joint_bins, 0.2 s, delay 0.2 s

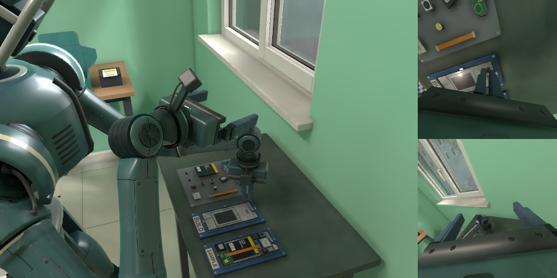R joints 41 35 -13 143 -131 74 32, 436 -111 470, 78 60 -16, 59 -80 -12, 110. L joints 43 -4 -21 59 10 -101 -95, 555 101 53, 1 2 -100, 90 -43 0, 7. Torso joints 448. Base. Camera 299 -669 757, 15 84 -53, 98 -20 -3

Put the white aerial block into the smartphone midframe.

128 128 128 128 128 128 128 255 136 117 134 104 120 140 165 16 128 128 128 128
